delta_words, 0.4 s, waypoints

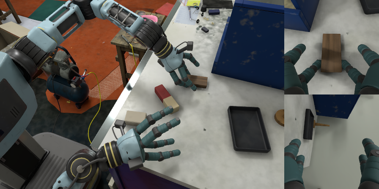R 45 486 263, 94 -3 33, -7 -99 11, 112, tips 19 -66 131, 19 66 131, -19 66 131, -19 -66 131. L 138 584 537, 65 74 -16, -24 0 -97, 98, tips 19 57 131, 19 -57 131, -19 -27 132, -19 26 132. Camera 611, -4 78 62, 100 6 0

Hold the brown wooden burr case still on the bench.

R right 2 down 1 away 2t500500500i500500500m500500500r500500500 L right 2 near 50 cw 28 open 1t500500501i500500500m500514497r500487497
